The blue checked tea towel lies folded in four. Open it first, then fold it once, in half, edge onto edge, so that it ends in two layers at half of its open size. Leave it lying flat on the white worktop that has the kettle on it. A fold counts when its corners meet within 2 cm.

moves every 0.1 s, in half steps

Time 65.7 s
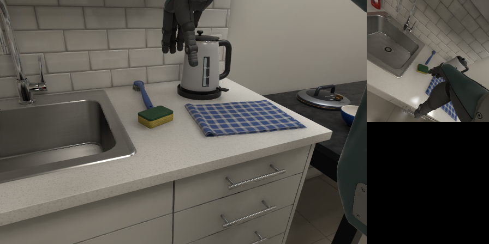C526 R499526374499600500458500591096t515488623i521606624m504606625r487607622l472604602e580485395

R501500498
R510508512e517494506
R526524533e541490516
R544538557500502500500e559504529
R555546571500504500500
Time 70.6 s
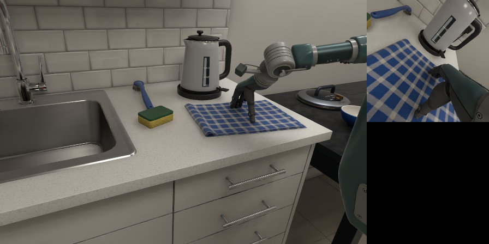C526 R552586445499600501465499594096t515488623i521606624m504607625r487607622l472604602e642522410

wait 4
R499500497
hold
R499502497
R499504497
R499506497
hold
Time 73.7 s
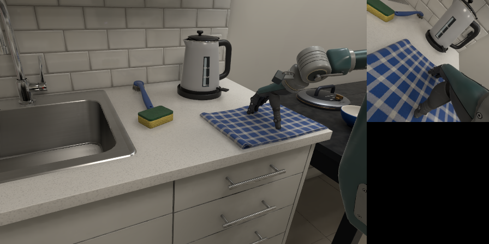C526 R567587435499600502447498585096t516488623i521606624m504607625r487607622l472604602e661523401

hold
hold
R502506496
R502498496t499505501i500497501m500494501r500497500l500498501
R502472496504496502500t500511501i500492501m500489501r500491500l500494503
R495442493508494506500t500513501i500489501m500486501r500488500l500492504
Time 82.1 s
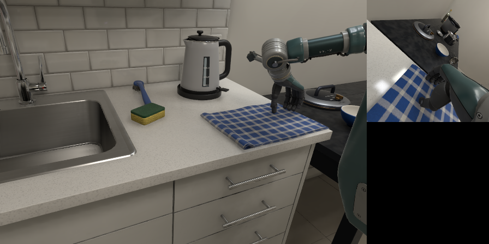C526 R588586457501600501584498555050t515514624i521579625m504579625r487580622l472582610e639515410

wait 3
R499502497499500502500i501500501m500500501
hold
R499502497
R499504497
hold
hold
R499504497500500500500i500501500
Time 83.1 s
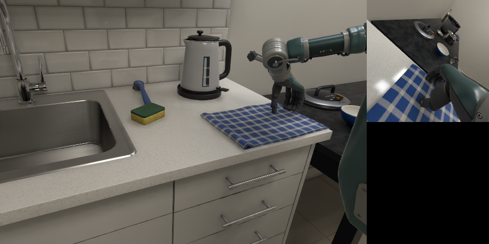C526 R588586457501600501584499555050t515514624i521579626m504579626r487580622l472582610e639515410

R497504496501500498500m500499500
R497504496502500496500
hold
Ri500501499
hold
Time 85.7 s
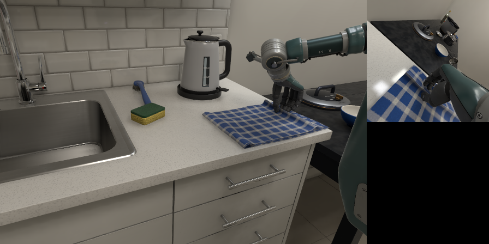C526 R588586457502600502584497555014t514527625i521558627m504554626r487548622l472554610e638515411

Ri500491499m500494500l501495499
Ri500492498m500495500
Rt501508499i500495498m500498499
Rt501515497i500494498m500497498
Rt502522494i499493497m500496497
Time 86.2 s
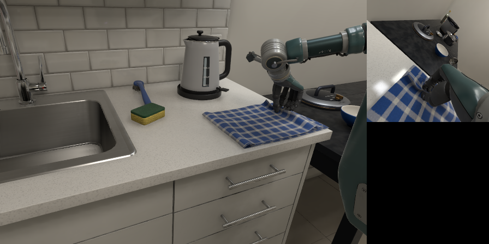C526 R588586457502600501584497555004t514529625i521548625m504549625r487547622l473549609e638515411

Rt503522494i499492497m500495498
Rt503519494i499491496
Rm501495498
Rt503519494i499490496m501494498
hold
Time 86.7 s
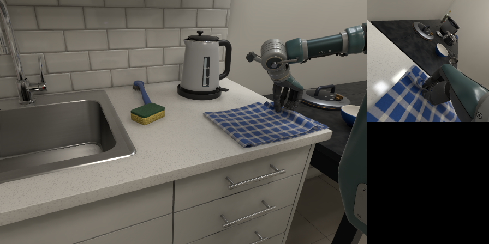C526 R588586457502600501584497555001t514533624i521548625m504549626r487547622l473549609e638515411

hold
Rt503520494m501494497
R499502497i499490496
R495488496500498500500
R491470496499498502500m501493497
R487454496498496504500
R487450496t503521493
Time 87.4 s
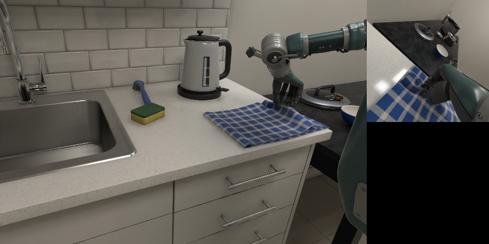C526 R587583457502600501583498556001t514533625i522548625m504549626r487547622l473549609e638513410

R489456495499496502500
R491464496
R495476497499498502500
hold
hold
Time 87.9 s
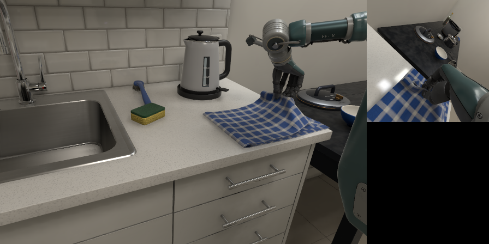C526 R584574456500600500582500558000t514533625i522548625m505549626r487547622l473549609e639510410

hold
hold
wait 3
R473478496500490500500
R448456497500482500500
R426438497500474500500
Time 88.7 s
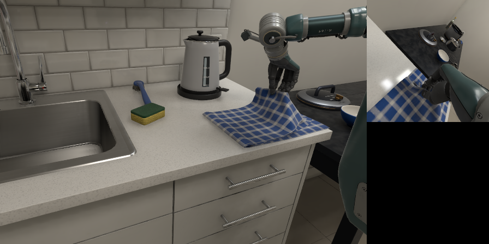C526 R578569456500600500577501564000t514533625i522548625m505549626r487547622l473549609e636509410

R421434497501472498500
R418434496502470501500
R416438490502468501500
R415446483500466500500
R412454475500464500500
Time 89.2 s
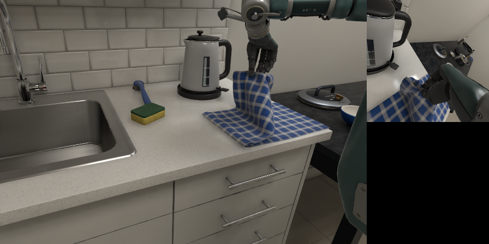C526 R557553455500600500556500583000t515533625i522548625m505549626r487547622l473549609e623501410

R408462469500462500500
R406466461500460500500
R406470459500460500500
R407472457501460503500
R407478457501460503500
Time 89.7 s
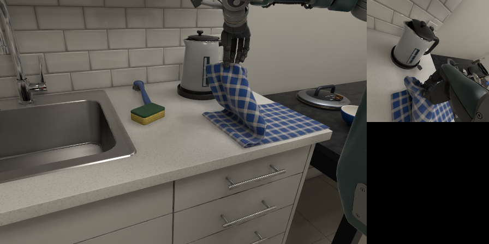C526 R533546446500600500524500597000t515533625i522548625m505549626r487547622l473549609e610497409

R408482455501462503500
R411494455504462502500e452494490
R414504454505462504500
R417514451506462505500
R420520450507462508500
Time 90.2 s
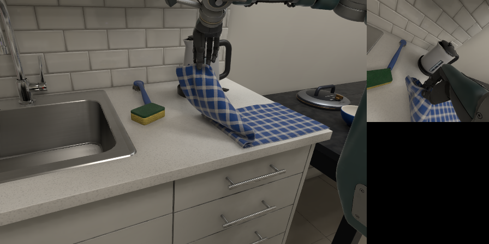C526 R510546436497600503491496600000t515533625i522548625m505549626r487547622l473549609e599496407

R422526451509462509500
R422530451507462508500
R422532449507462508500
R426538446508462506500
R430544446509464509500
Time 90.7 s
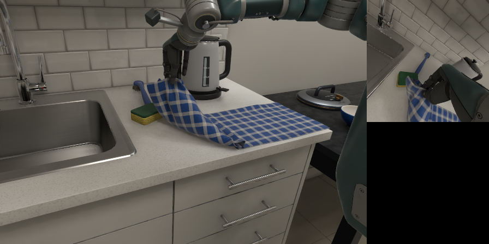C526 R491554424490599508459488590000t515533625i523548625m505549626r487547622l473549609e590501406

R434552444509468509500
R437558443507470508500
R440564440507470508500
R446564442507472508500
R451562445507474508500
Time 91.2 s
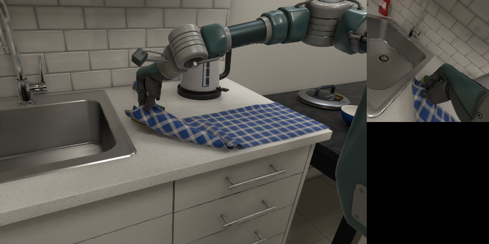C526 R475570410481598511438479576000t515533625i523548625m505549626r487547622l473549609e580511405

R464560451505478507500
R475558455505484507500
R485548462504488506500
R491540469503490504500
R495522482501494503500
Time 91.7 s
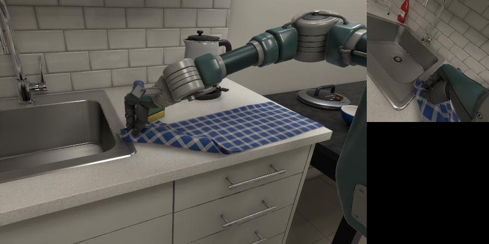C526 R469582401476596512430474566000t515533625i523548625m505549626r487547622l473549609e575519404

hold
R501502498
R501502498
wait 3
Rt501518494i498492497m500495497r500502500l499501501
R497500496t501507497i499505500m499506499r499511501l497510502
Rt500493499i499520501m499523501r499520501l498522501
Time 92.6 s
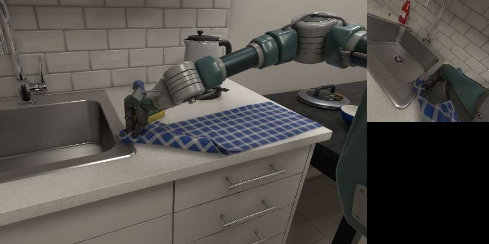C526 R469583400475596512430474566001t515533625i522548625m504550626r487550622l472552610e575520404

R495500496t500486500i499525501m500524500r499523501l500524500
R493500497t500483500i499523499m500518499r501514499l502516499
R487500494t500490501i499513499m500508499r501509499l502508499
R482500491i500504499m500503499r501505499l501504499
R477494489m500501500e480520490
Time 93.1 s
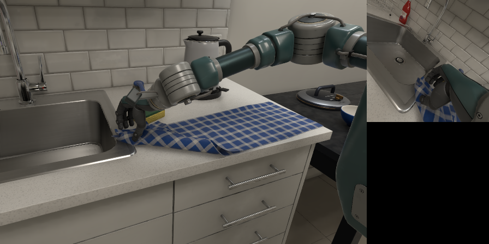C526 R467583400475596512430474566041t515519625i521575625m504574625r487573622l472576609e573521403

R478470490t500501500e489522495
R484448492e498518499
R494456495e502510501
R499478497e502504501
Re502502501
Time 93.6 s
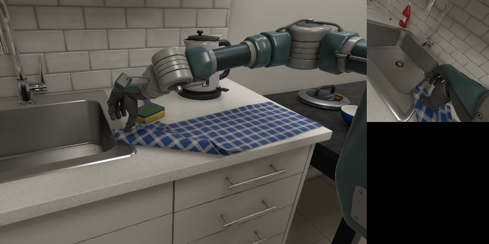C526 R463575398475596512430474566040t515519625i521574625m504574625r488575622l472577609e571524402

hold
hold
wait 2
R503500499
hold
hold
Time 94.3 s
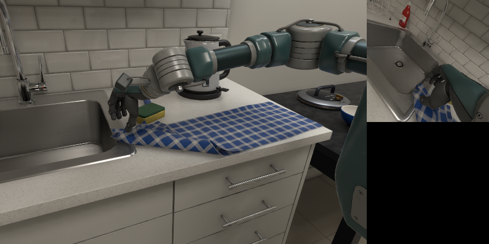C526 R463575398475596512430474566040t515519625i521574625m504574625r488575622l472577609e572524402

hold
R510494503497514496500t500498500i500503500m500502500r500502500l500502500e498514499
R522490509493528492500e493520497
R528488511492534489500t500498500m500502500e491516496
R530488512492534489500
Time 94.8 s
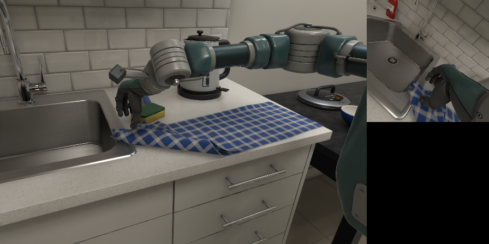C526 R468574401482598511442480579044t515518625i521577625m504576625r488577622l472579609e571526402

R528490511491534491500
R528492511491534491500
R530498512492534489500
R530498512492534489500
R529500514492534489500
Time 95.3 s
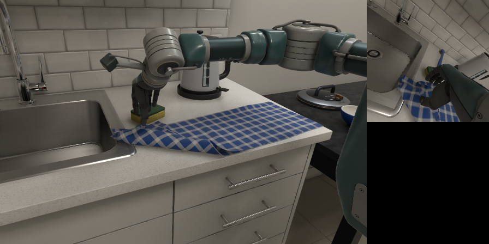C526 R475573404491599508464490593045t515517625i521577625m504577625r488577622l472579609e568525400

R529502514491534491500
R529504514491534491500e486490491
R530504512492532489500
R521500508495522493500
hold
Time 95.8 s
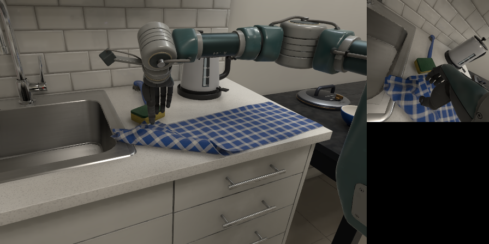C526 R482573407500600501491499600045t515517625i521577625m504577625r488577622l472579609e566523399

hold
hold
R499502502500514500500i500499500
R498504504500530500500
R496506503501538498500
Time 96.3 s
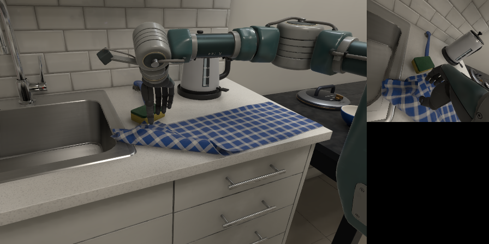C526 R482574408500600501504499600044t515517625i521576625m504577625r488577622l472579609e564524397

R498506504501538498500
R498506504500538500500
R500506504500538500500
R501508503500536500500
R501512503500532500500
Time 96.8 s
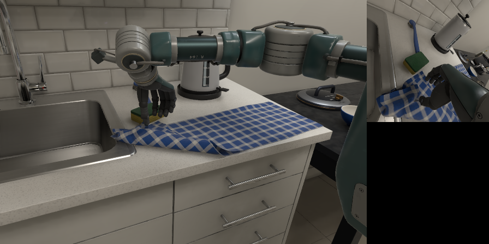C526 R481576409500600501536499593044t515517625i521576625m504577625r488577622l472579609e556525390

R499528502500520500500
R500542500
R500546500500502500500
R503536499
R501520498
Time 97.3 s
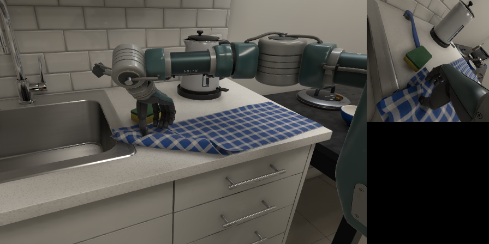C526 R481585410500600501542499591044t515517625i521576625m504577625r488577622l472579609e553530387

hold
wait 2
Rt500505500i500496500m500495500r500495500l500494500
hold
Rt500505500i500496500m500495500r500495500
Rt500505500i500496501m500495500r500494500l500495500
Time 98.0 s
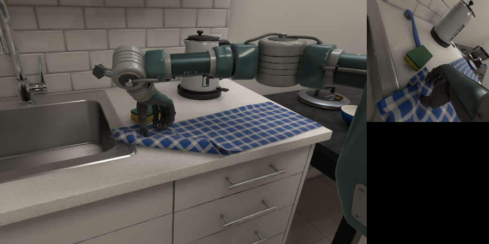C526 R481585410500600501542499591036t515521625i521572625m504572625r488572622l472573609e553531387

Rt500505500i500496500m500495500l500495500
Rt500505500i500495500m500495500r500494500l500495500
Rt500505500i500494500m500495500r500494500l501495500
Rt500506500m500495500r500494500l501495500
Rt500506500i500495500m500495500r500494500l500495500
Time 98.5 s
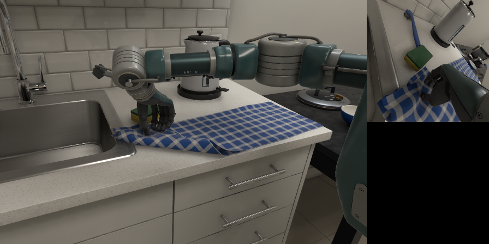C526 R481585410500600501542499591022t515528625i521565626m504564625r488563622l473566609e553531387

Rt500505500i500494500m500495500r500494500l500495500
Rt500506500i500494500m500495500r500494500l500495500
Rt500506500i500494500m500495500r500494500l500495500
Rt500506500i500494500m500495500r500494500l500495500
Rt500507500i500494500m500494500r500494500l500495500
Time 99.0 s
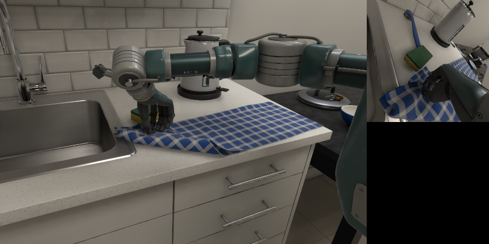C526 R481585410500600501542499591006t515536625i521557626m504557626r487554622l472558609e553531387

Rt500507499i500494499m500494499r500494500l500495500
Rt500509499i500493499m500494499r500495499l500495500
Rt500506499i500492498m500494499l500495500
Rt500504498m500494499l500495500
Rt500509497i499494498m500498499r500499500
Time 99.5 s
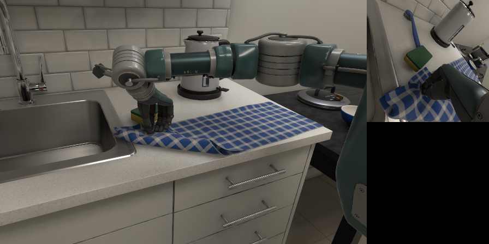C526 R481585410500600501542499591000t515536626i522553626m504551626r487548621l472551609e553531387

Rt501516495i498492497m501497498
Rt501523492i498489496m501496497
Rt502525491i498487495
hold
hold
Rt503522492
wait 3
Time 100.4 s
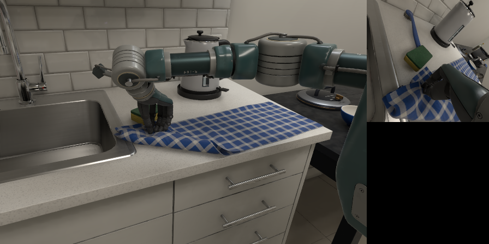C526 R481585410500600501542499591000t514540625i520554627m504551625r487547621l472549609e553531387

R503478490500494500500
R502454483500488500500
R501440474500480500500e513474515
R499442466500476500500
R497450461500474500500
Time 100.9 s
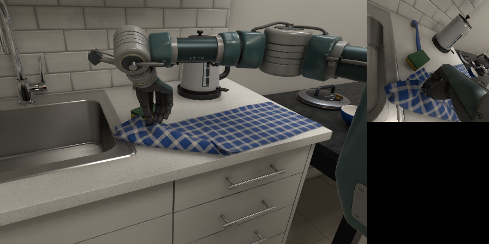C526 R480574404500600500529500596000t514542625i520554627m504551625r487547621l472549609e555526390

R497458461500474500500e510464507
R497466465500478500500e507462503
R498472472500482500500e504470502
R497482483e504484500
R499492493497496501500
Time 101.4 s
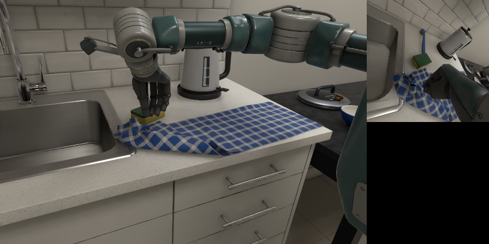C526 R479567398500600501514499599000t514545624i520552626m504550625r487547621l472549609e557518390

R501500498t503516493
R503498499500500500500
Rt503516493
Rt502509497i500493497m500498499r500504500l501504500
R501500498
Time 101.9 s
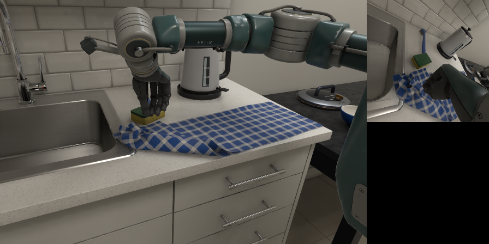C526 R479567398500600500514500599000t514544624i521552626m504551625r487549621l473550609e557518391

Rt502510496i500492497m500497499l500504500
R501500498t502509497i499493498
Rt501502499i500496499m500499500
Rt501501499i500497499
Rt501501499i500498499
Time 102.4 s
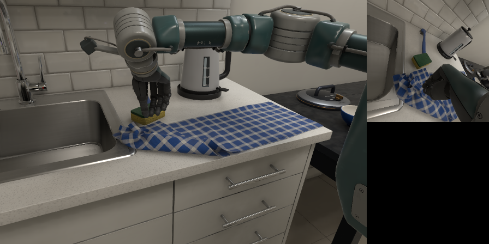C526 R479567398500600500514500599000t514542624i521550626m504550625r487551621l472553609e557518390

hold
hold
hold
hold
hold
hold
Rt501504499
Ri501501500
hold
Rt501503499
Rt500502499i500502500
hold
Rt500503499
Ri500501500
Rt501504499
hold
hold
hold
Rt500503499
Ri501502500
hold
hold
Ri500502500
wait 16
R484504497500494500500
R468506498502488501500t500497500i502510503m500505501r500505501l499504501
R472506498t500482501i502522503m500516502r499517502l498515502
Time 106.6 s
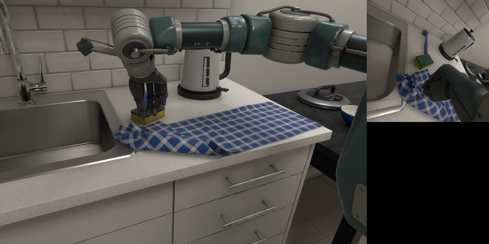C526 R476568398500600500510500600000t513541624i522551626m504551625r487552622l472554609e555518389

Rt500469500i501533502m499526501r500528501l499526501
Rt500470500i500528500m500527500r500528499l501524500
Rt501481499i499520498m500518499l501517499
Rt501493499i499511497m501511499l502510498
Ri499504497
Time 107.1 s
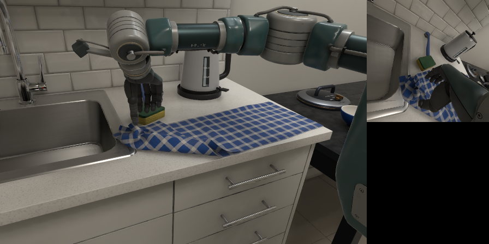C526 R475568398500600501509499600060t514508624i522585627m504582626r487584622l472584610e554518388

R501504498i499500498l501503499
R501522498
R501544498
R501554498t501501501i500499500
R501550498
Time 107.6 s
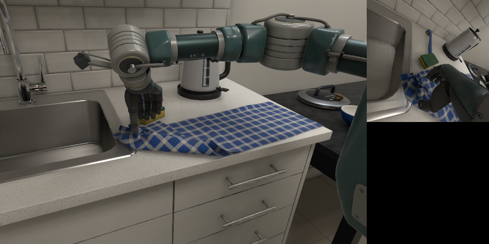C526 R474576398500600501509499600061t515508624i521585625m504585625r487584622l472587609e554522388

R502540496
R502530496
R501516498
R501506498
hold
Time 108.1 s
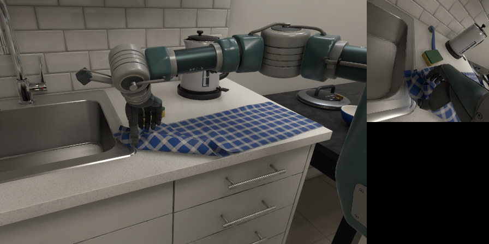C526 R474582397500600501508499600060t515509625i521584625m504585625r487584622l472587609e554526388

hold
hold
hold
R503498499
hold
hold
R503498499
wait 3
Rt500504500i500495500m500495500r500495500l500495500
hold
Ri500495500m500495500r500495500l500495500
